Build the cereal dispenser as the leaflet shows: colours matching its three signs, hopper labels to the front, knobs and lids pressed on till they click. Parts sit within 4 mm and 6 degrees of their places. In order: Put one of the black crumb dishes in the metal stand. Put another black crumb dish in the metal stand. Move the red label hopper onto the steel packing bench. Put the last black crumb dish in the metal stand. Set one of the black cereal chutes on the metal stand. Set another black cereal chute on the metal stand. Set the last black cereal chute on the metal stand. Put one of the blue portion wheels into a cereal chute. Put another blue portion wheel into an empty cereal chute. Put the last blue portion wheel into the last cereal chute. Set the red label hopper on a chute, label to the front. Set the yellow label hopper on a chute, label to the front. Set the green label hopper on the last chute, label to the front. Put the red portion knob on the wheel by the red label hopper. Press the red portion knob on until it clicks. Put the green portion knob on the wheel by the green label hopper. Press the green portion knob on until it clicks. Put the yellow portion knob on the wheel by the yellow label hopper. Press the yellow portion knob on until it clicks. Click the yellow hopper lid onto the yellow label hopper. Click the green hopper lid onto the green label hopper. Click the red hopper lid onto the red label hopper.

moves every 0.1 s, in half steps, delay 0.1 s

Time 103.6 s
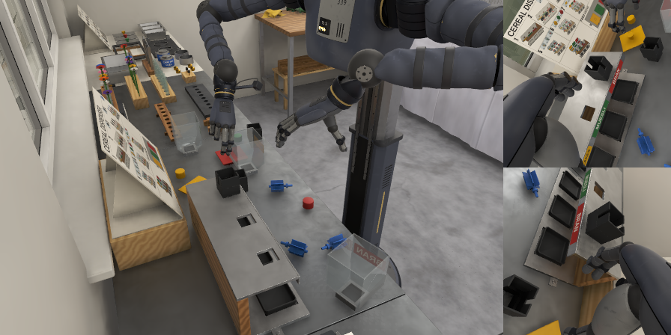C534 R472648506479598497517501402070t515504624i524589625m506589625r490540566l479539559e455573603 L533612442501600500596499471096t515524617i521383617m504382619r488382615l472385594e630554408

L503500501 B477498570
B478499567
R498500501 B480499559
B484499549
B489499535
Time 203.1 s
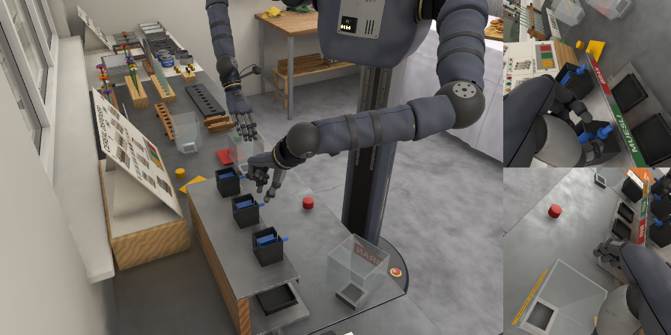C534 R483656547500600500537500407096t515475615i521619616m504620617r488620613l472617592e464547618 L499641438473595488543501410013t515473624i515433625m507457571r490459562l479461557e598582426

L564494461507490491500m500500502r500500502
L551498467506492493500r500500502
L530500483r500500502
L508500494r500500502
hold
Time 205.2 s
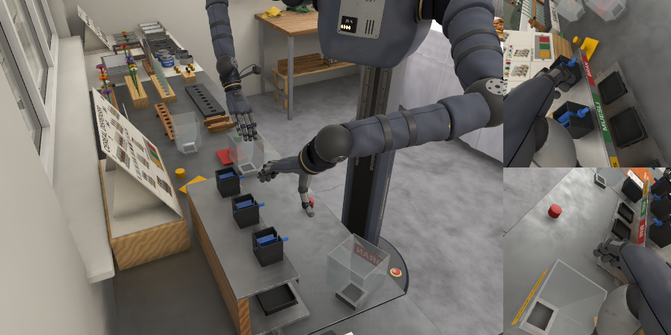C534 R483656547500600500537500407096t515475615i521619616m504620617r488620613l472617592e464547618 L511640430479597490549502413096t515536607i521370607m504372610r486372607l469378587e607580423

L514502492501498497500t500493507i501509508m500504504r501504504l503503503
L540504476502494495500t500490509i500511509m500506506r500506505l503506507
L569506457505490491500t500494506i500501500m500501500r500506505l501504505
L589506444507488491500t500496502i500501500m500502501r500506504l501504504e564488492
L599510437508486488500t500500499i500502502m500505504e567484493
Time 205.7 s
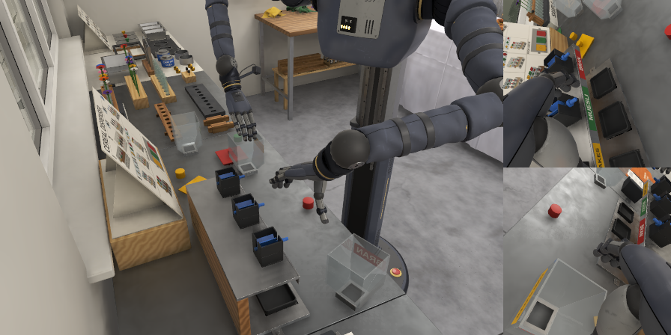C534 R483656547500600500537500407096t515475615i521619616m504620617r488620613l472617592e464547618 L524641422485599492555501416096t515528614i521376611m504374611r487377611l471381591e617579422

L603516436509484485500t500499500i500503503m500504504e562488497
L595528439511482484500t500499501i500504503m500504504r500501501e548496501
L583540446511482484500t500498501i500502501
L561552460507486486500t500501500i500503502m500502501
L530558478t500495502i500505502m500503501
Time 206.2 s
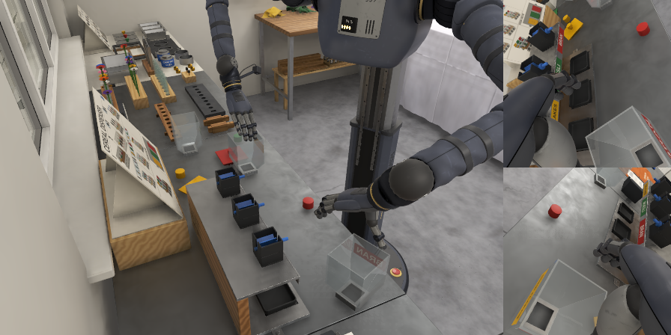C534 R483656547500600500537500407096t515475615i521619616m504620617r488620613l472617592e464547618 L548650407499600499567500426096t515526615i521381616m504380617r487380613l472383593e628579422

L507546495t500499500i500499500m501500500
L498522501i500498499m500499500
Lt500502499
hold
hold
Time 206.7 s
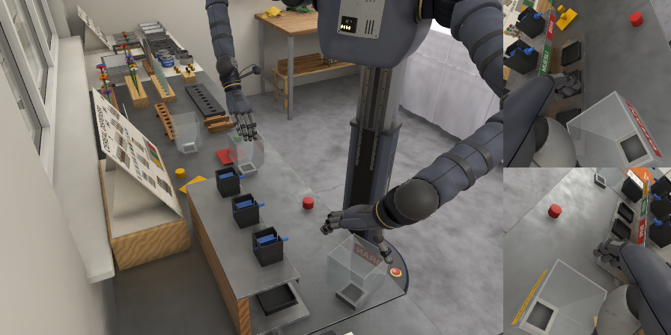C534 R483656547500600500537500407096t515475615i521619616m504620617r488620613l472617592e464547618 L549656407500600500567500426096t515525615i521381616m504380617r487380613l472383593e626582423

hold
L500526500t500498502i500503502m500503502r500503502l500502502
L498550501502502499500t500498501i500501500m500502500
L499552503t500493504i500504502m500503501l500502502
L498534501500500500500t500498501i500499500m500501500
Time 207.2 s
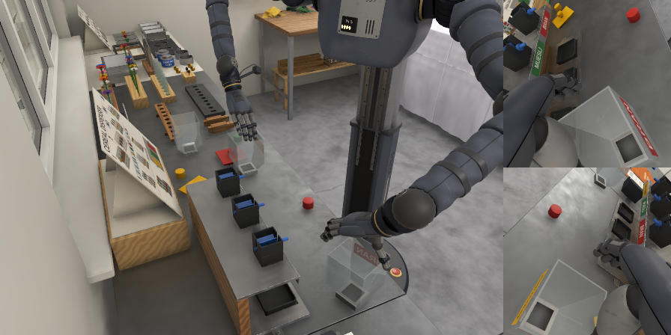C534 R483656547500600500537500407096t515475615i521619616m504620617r488620613l472617592e464547618 L549664407500600501567500425096t515523617i521383616m504382618r487383615l472385594e623586425

L500516500t500496502i500502502m500502501
Lt501491503i500505502m500504501
L502500499t500501500i500501501m500499500
Lt500504498m500499500
Lt496505499i501503502m500503503r500503503
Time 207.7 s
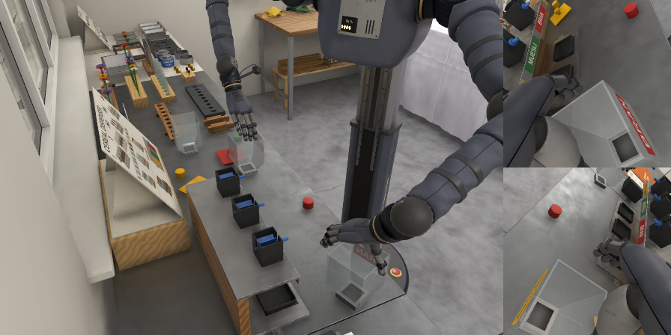C534 R483656547500600500537500407096t515475615i521619616m504620617r488620613l472617592e464547618 L549666407500600500567500426096t515520619i521384618m504383619r487383615l472386595e622587425

Lt496494503i501508503m500508502r499508503
Lt497487505i501508503m500508502r499508503
Lt497493503i500508503m500508502r499508503
Lt497496501i500508502m500507501r500508502
Lt496501499i500508502m500507501r500508502
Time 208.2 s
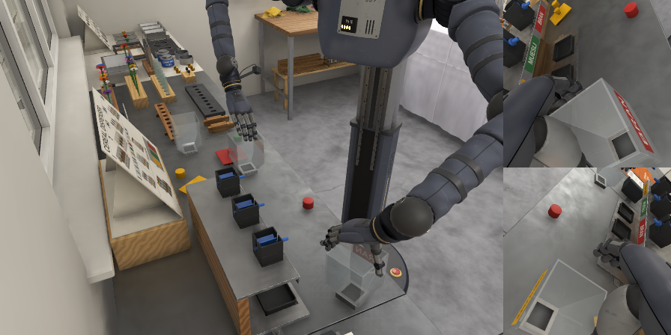C534 R483656547500600500537500407096t515475615i521619616m504620617r488620613l472617592e464547618 L549666406500600500567500426096t509513622i522396623m504395622r486394620l472386595e622587425

Li500508502m500507501r500508502
Li499508502m500506502r500508501
Li499508501m500505501r501508501
Li499508501m500506501r501508501
Li499508501m500506501r501508501
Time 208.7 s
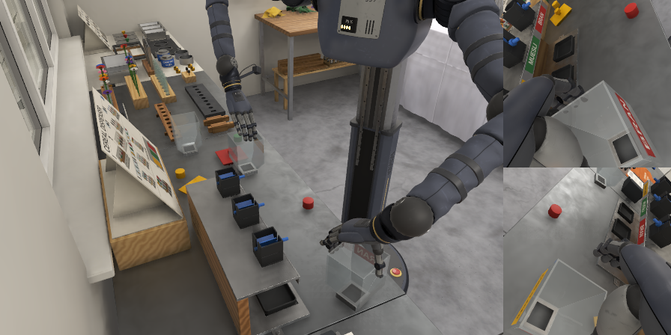C534 R483656547500600500537500407096t515475615i521619616m504620617r488620613l472617592e464547618 L549666407500600500567500426096t507516620i521403624m504402624r487403621l472386595e622587425

Li499508501m499506501r501508501
Lm499506501
L501496502
L497476503
L491450508501502502500e514472487
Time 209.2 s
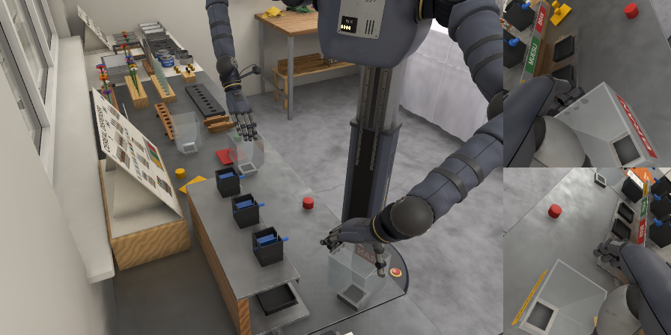C534 R483656547500600500537500407096t515475615i521619616m504620617r488620613l472617592e464547618 L549664407500600500567500425096t509519619i521405625m503405625r487405622l472386595e623586425

L475422524501504502500
L460406544501508502500
L446402561502510504500
L438408568503510503500
L433412573503510503500e467474488
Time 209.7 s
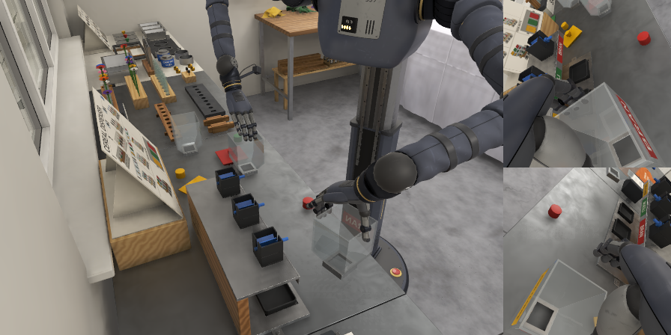C534 R483656547500600500537500407096t515475615i521619616m504620617r488620613l472617592e464547618 L538641419498600501561502421096t508520619i521405625m503405625r487406622l472386595e623578421

L432416573503512501500e456472489
L430418574503512501500e447476493
L428422575503510503500e439478496
L425422574503510503500e432476499
L421426574503510503500e421476504
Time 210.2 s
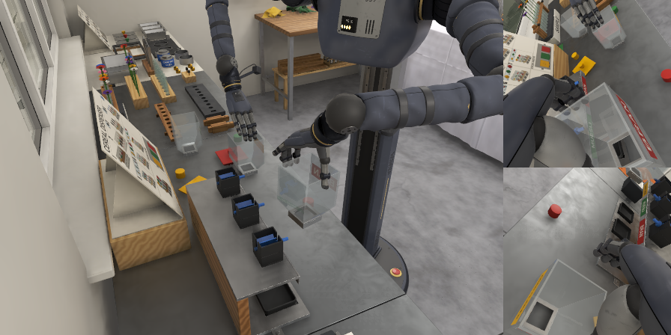C534 R483656547500600500537500407096t515475615i521619616m504620617r488620613l472617592e464547618 L518620439497600504553505415096t508520619i521406625m503405625r487406622l472386595e608571420

L415430570502510504500e411476511
L410436568502510504500e403474518
L404444566502512504500e399476529
L399454564501512506500e395478539
L400470561501512508500e399486548
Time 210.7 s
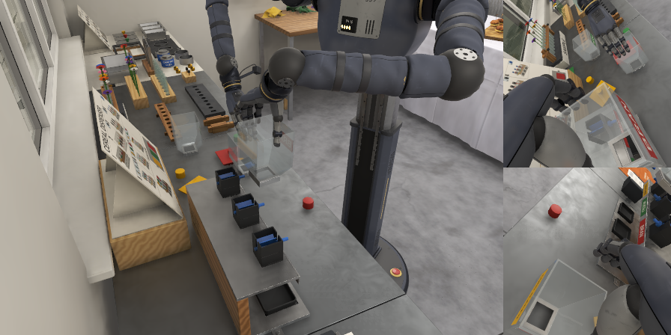C534 R483656547500600500537500407096t515475615i521619616m504620617r488620613l472617592e464547618 L493604457494600506544508410096t508520619i521406625m503405625r487406622l472386595e582564426

L404486555501510508500e404490555
L430512539501508506500e429502548
L458530523500506504500e461512535
L484526507
hold
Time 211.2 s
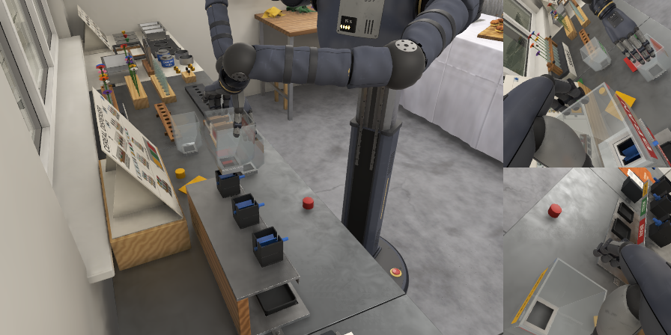C534 R483656547500600500537500407096t515475615i521619616m504620617r488620613l472617592e464547618 L477607467491599507537510408096t508520619i521406625m503405625r487406622l472386595e565565437

hold
L502498499
hold
L501504502
L503508501501500502500
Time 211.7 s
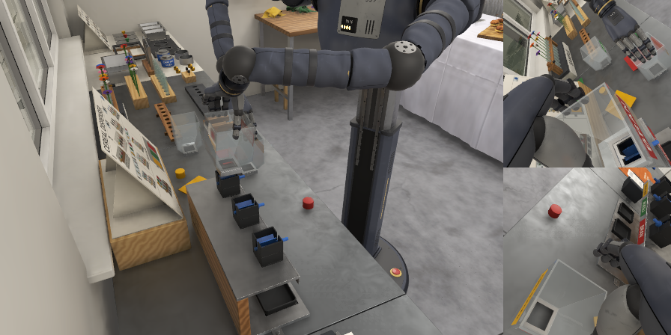C534 R483656547500600500537500407096t515475615i521619616m504620617r488620613l472617592e464547618 L477607467490599507537510408096t508520619i521406625m503405625r487406622l472386595e566565437

L502510499
L502508499
L501510502
L499510503
L495508504
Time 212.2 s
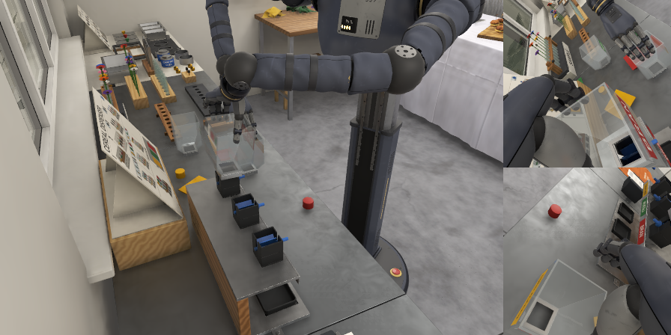C534 R483656547500600500537500407096t515475615i521619616m504620617r488620613l472617592e464547618 L477610467489599508537511408096t508520619i521406625m503405625r487406622l472386595e566567437

L493504503499500498500
L491502504498500496500
L489502505498500495500
L490502507497500493500e476480515
L489502505496500491500
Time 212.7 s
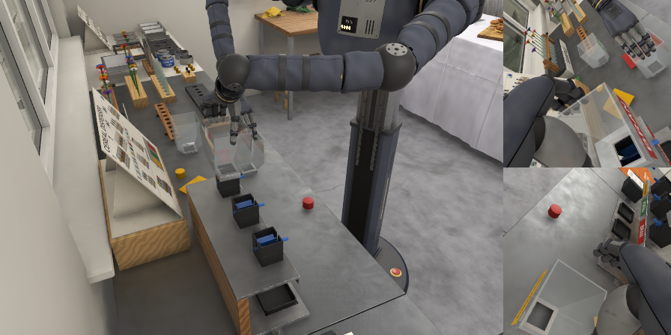C534 R483656547500600500537500407096t515475615i521619616m504620617r488620613l472617592e464547618 L474612468494600506537508408096t508520619i521406625m503405625r487406622l472386595e562565441

L489502505495500493500
L489504505497500493500
L493502503497500493500e478482519
L496504502
L500508500
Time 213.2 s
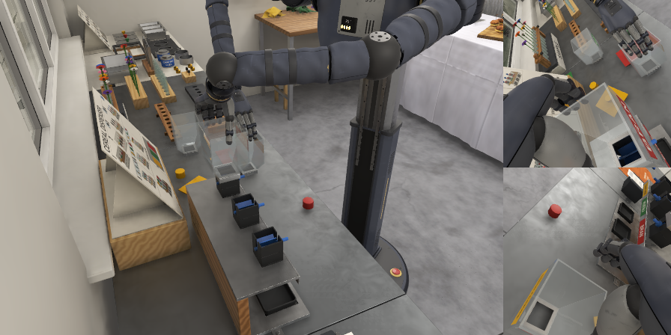C534 R483656547500600500537500407096t515475615i521619616m504620617r488620613l472617592e464547618 L472613469500600503538503407096t508520619i521406625m503405625r487406622l472386595e556562445

L502512499
L502508499
hold
hold
R474496500500516500500 L502502499499500498500t499496501i500503500m500502500r500503500
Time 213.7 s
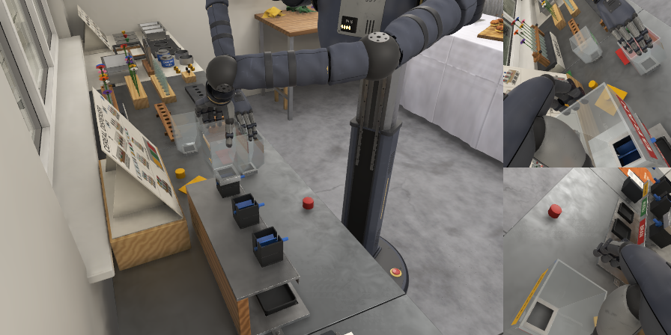C534 R483656547500600500537500407096t515475615i521619616m504620617r488620613l472617592e464547618 L472614469500600503538503407096t508520619i521406625m503405625r487406622l472386595e556563446

R445492500500532500500 L502500499t500499500i500501500m500501500r500501500
R430492500500540500500 Lt500501499i500499500m500499500r500499500l500499499
R428492501498544501500e493472490 Lt500503498i500497500m500497500r500497500l500497497e500502500
R425490502498548501500e485462476 Lt500503498i500496500m500496500r500496500l500496496
R420490502500554500500e483462470 Lt501505497i500492500m500490500r500490500l499494494
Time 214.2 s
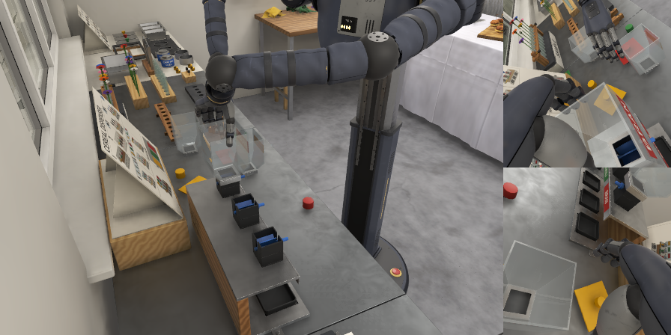C534 R466654547500600500501500400096t515475615i521619616m504620617r488620613l472617592e463540616 L472614469501600503538502407096t508523616i521402624m503402625r487403622l472383593e556563446

R413490501500558500500e485472471 Lt503507497i500480493m500481494r500481494l498491491
R411490502501560502500e488476477 Lt504506497m501483494
R411488502501560502500 L500484500t509501500i500489494r501489494
R412488503500560500500 L501458502t505496502l500500501
R412488503500560500500 L507444512500496500500t506495503l501502503
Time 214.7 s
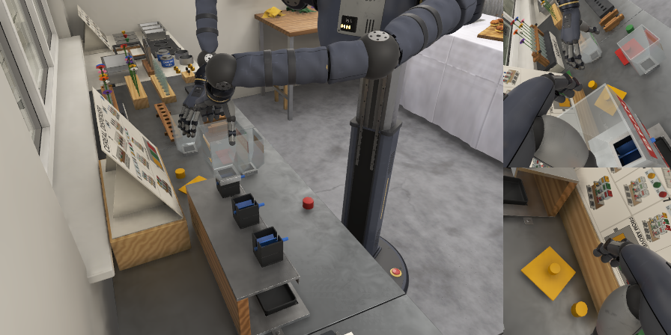C534 R442651547500600500448500414096t515475615i521619616m504620617r488620613l472617592e459535609 L472611469501600503538502407096t516528615i521383618m504383619r488383615l470376585e556561445

R416488502500558500500 L521452539497492499500t498495502l501504505
R424490500500550500500e482486460 L536476567496488500500t498497500l502505505e534482459
R435490500501540502500 L546506591497484499500l501505505
R454492500501528502500 L547534604499484498500l501505505
R478496501500514500500 L538558603500486500500
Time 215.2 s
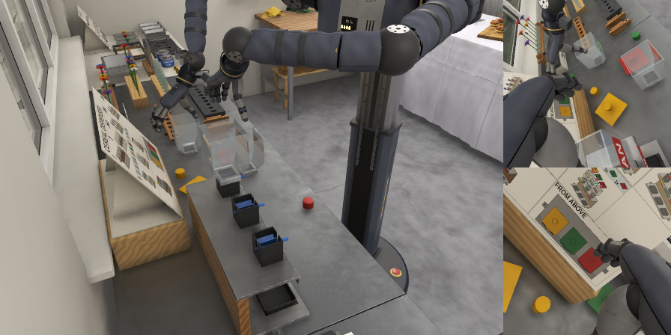C534 R423648547500600500418500443096t515475615i521619616m504620617r488620613l472617592e455531600 L481608487501600500548499412096t515523616i521383617m504383619r488383615l472383592e564559437

L530574598500488500500
L524582594501490502500e491528515
L520586592501490502500e490556526
L520588585501490502500e496600541
L519588583501492502500e506624554
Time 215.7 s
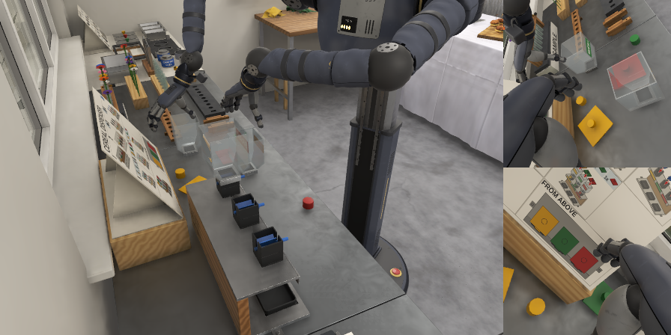C534 R423648548500600500417500444096t515475615i521619616m504620617r488620613l472617592e455531600 L488630512500600500557500418096t515523616i521383617m504383619r488383615l472385594e562573443

L515584579501492502500e509610560
L513574571500492500500e509592560
L510560557498494501500e509568551
L508542538
L504520518
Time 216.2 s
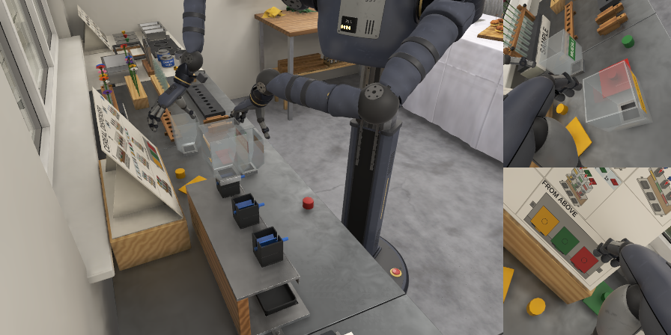C534 R423648548500600499417500444096t515475615i521619616m504620617r488620613l472617592e455531600 L491648529500600500562500421096t515523616i521383617m504383619r488383615l472385594e564595457

hold
L501500497
hold
B501500496
B504500484
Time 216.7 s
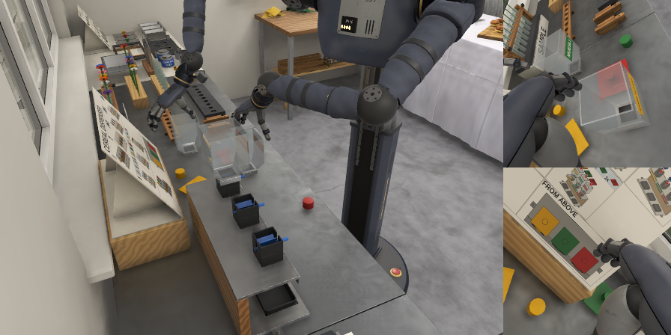C534 R423648548500600500417500444096t515475615i521619616m504620617r488620613l472617592e455531600 L491648530500600500561500421096t515523616i521383617m504383619r488383615l472385594e564595457

B508500466
R499502503 L498500501 B512499449
B515499438
R498502505 L497500503 B516499436
R499500503 B515499442
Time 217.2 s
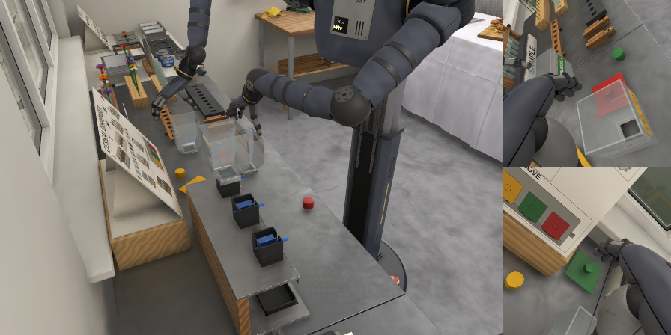C534 R421649573500600500408500460096t515475615i521619616m504620617r488620613l472617592e463531618 L485648542500600500546500411096t515523616i521383617m504383619r488383615l472385594e543595458

B512499453
B507500469
R503498497 B503500487
R502498495 L503498497
hold
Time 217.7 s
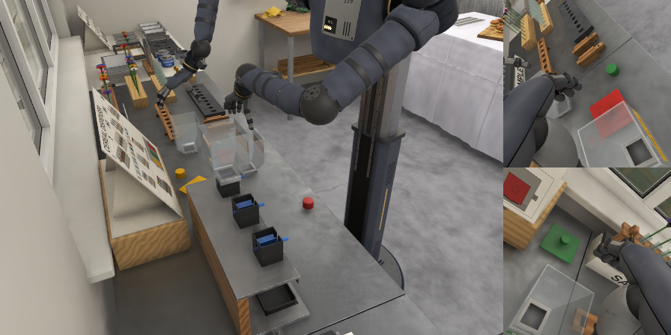C534 R422649586500600499405500470096t515475615i521619616m504620617r488620613l472617592e468532627 L482648550500600500537500407096t515523616i521383617m504383619r488383615l472385594e532595460

hold
hold
hold
hold
hold
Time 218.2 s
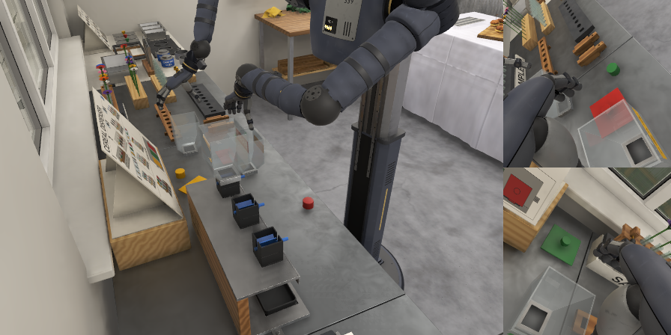C534 R422649586500600499405500469096t515475615i521619616m504620617r488620613l472617592e468531627 L482648549500600500537500407096t515523616i521383617m504383619r488383615l472385594e532595460

R502504499 L502504499i500499499m500499499r500498499l500499499
R502528495 L501528497t500503498i500498498m500497498r500497498l500498498e512518508
R504550494 L499550498e525540517
R503540501 L499540498t500502499e522534515
R501514502 L500516500
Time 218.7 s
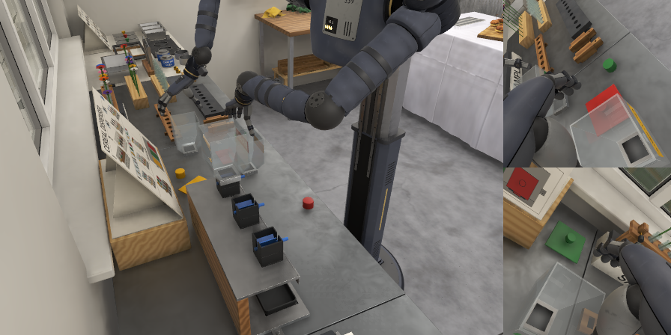C534 R422656585501600500405501469096t515475615i521619616m504620617r488620613l472617592e467539628 L482655549500600500537500407096t515525615i521381616m504380617r488380613l472385594e536601462

hold
hold
hold
hold
L498526501t500498502i500499500m500501500r500503502l500501501
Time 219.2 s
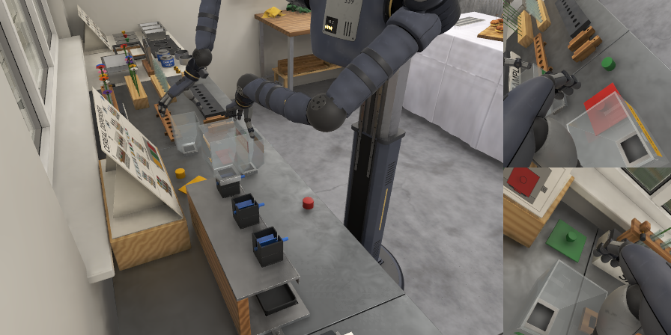C534 R422656585500600500405500469096t515475615i521619616m504620617r488620613l472617592e467539628 L482656549500600500537500407096t515525615i521381615m504380617r488380613l472385594e536601462

L498552501502498499500t500495503i500502501m500502501
L503550501t500499501i500503502m500503502
L502532499t501497500i500502501m500501500
L500516500t501492503i500504502m500502501
Lt500499500i500499500m500501500
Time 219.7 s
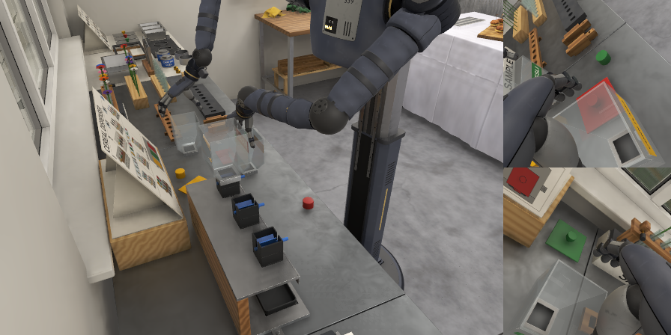C534 R422656585500600499405500469096t515475615i521619616m504620617r488620613l472617592e467539628 L482666549500600501538501407096t515520618i521383617m504382618r488383615l472386595e539605465

Lt500496502i500503501m500502501
Lt500505498i500499500m500500501
Lt493502499i501503502m500503503r499503503
Lt493495502i501508503m500508502r499508503
Lt494488505i501508503m500508502r499508503
Lt495494502i500508503m500508502r499508503
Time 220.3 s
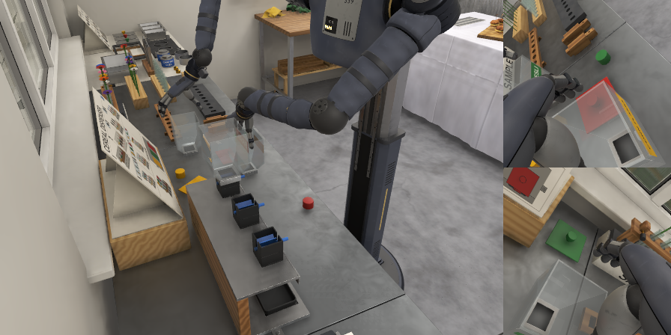C534 R422656585500600499405500469096t515475615i521619616m504620617r488620613l472617592e467539628 L482666549500600501538501407096t509518619i522389620m504389621r487388618l472386595e539605465

Lt495497500i500508502m500508501r500508502
Lt495503498i500508502m500508501r500508502
Lt498501500i500508502m500507501r500508502
Lt501496502i500507502m500506502r500508501
Lt504492503i500507501m500505501r500508501
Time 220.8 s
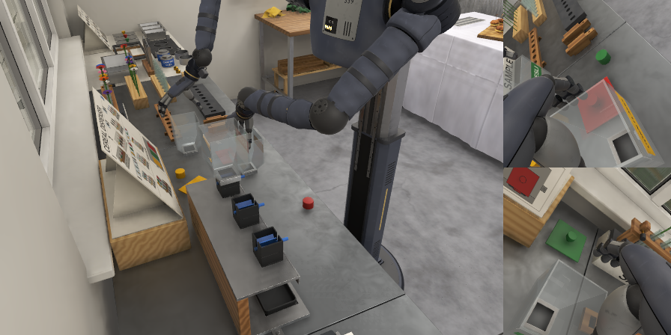C534 R422656585500600499405500469096t515475615i521619616m504620617r488620613l472617592e467539628 L482666549500600501538501407096t503515620i522401623m504400623r487400621l472386595e539605465

Lt506488504i499508501m500506501r500508501
Lt504488503m500507501r500508501
Lt499490502i499509501
Lt495490502r501507501
L502498499t493493500i500508501r501508501
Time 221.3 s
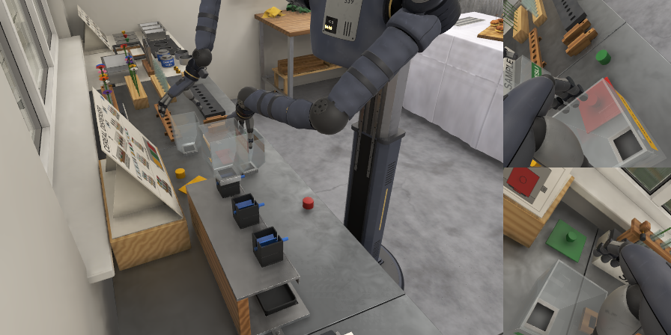C534 R422656585500600499405500469096t515475615i521619616m504620617r488620613l472617592e467539628 L482665549500600501538501407096t510513622i521401623m504401624r487402621l472386595e539605465

L503478497t493493500
L503454488
L512432462501502502500
L525424432
L533428411501502502500
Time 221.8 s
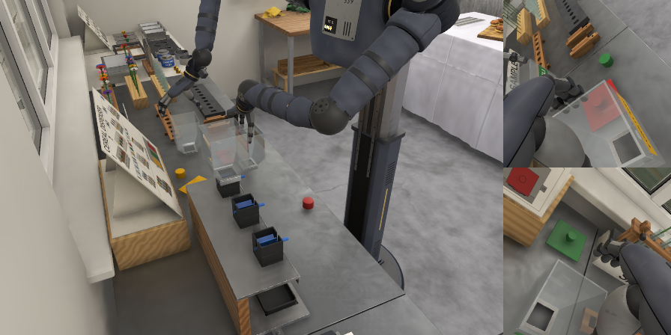C534 R422656585500600499405500469096t515475615i521619616m504620617r488620613l472617592e467539628 L484655544499600500537501407096t504517619i521403624m504403625r487403622l472386595e540601454

L537436399t500489504m500504500r500506500
L541442393503502501500t500489504e547464399
L541446393t500490504r500505500
L540448391501502502500
L540450391
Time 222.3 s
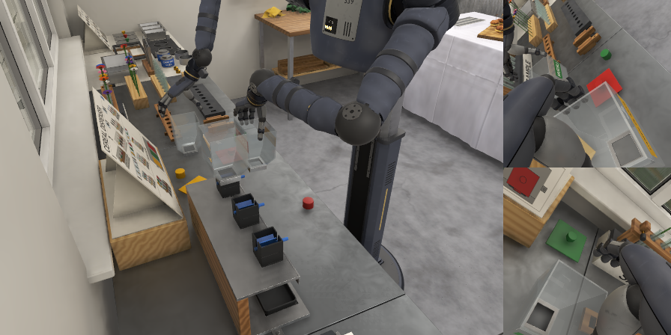C534 R422656585500600499405500469096t515475615i521619616m504620617r488620613l472617592e467539628 L494639517497600502536503407096t505518619i521404624m504404625r487404621l472386595e554592428

L539452389502502499500
L539454389502504499500
L538454387
L538452387502502499500
L536452386
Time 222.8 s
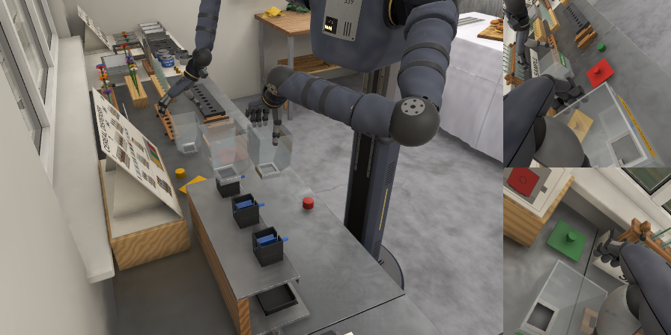C534 R422656585500600499405500469096t515475615i521619616m504620617r488620613l472617592e467539628 L504626487496600503534504406096t505518619i521404624m504404625r487404621l472386595e576581411

L531454386502502499500
L527454386
L519454385503500501500e559456481
L508456383
L498458381501498502500
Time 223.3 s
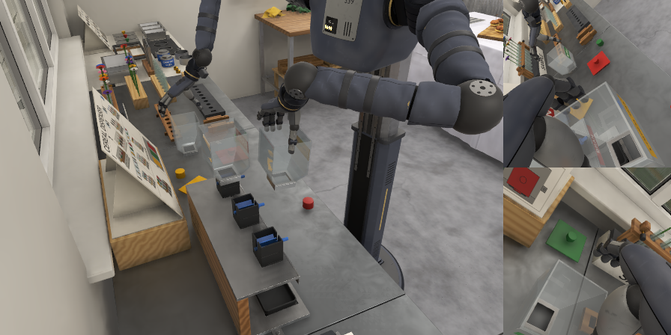C534 R422656585500600499405500469096t515475615i521619616m504620617r488620613l472617592e467539628 L512614457495600506533507406096t505518619i521404624m504404625r487404621l472386595e594570405

L487460381501498502500
L481460382501496502500
L477462381499496503500
L476468384499496503500
L475478389502496504500
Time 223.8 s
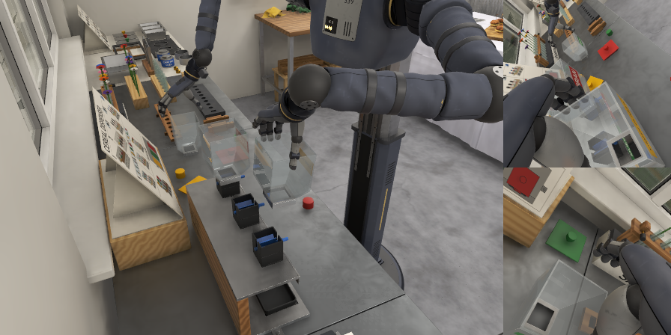C534 R422656585500600500405500469096t515475615i521619616m504620617r488620613l472617592e467539628 L507604425493600507535509407096t505518619i521404624m504404625r487404621l472386595e593566404

L477492397e459488501
L482514425499498503500e466496502
L489530455e480506504
L494526481e488506503
hold
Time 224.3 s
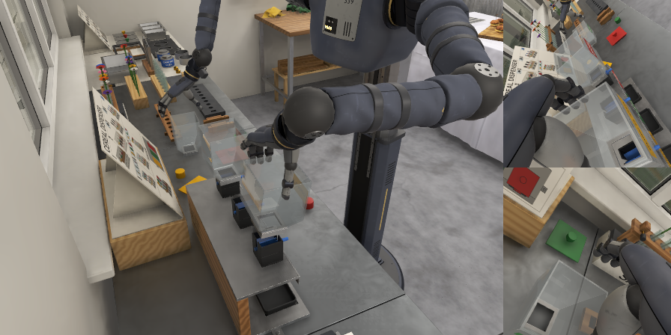C534 R422656585500600500405500469096t515475615i521619616m504620617r488620613l472617592e467539628 L503606404490599508537511408096t505518619i521404624m504404625r487404621l472386595e585566404

hold
hold
hold
hold
L500502500
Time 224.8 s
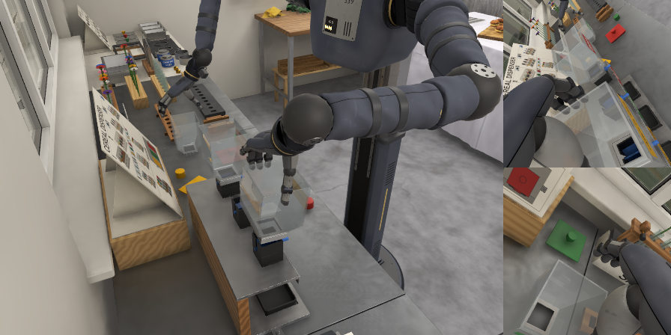C534 R422656585500600500405500469096t515475615i521619616m504620617r488620613l472617592e467539628 L502606404490599507537510408096t505518619i521404624m504404625r487404621l472386595e585566404

L500506500
L500510500502500499500
L500510500
L500510500
L500510500
